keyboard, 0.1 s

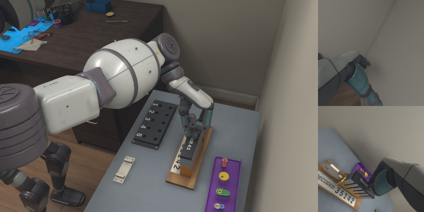R 62 658 543, -14 90 -41, 93 -3 -37, 0, tips 21 48 153, 25 65 155, 9 54 92. L 45 346 1106, 67 57 -47, -49 -14 -86, 119, tips 21 13 152, 30 -130 154, 6 -130 154. Camera 1642, -4 71 71, 100 6 0

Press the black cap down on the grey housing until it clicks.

R> f1 middle 0 0 -2
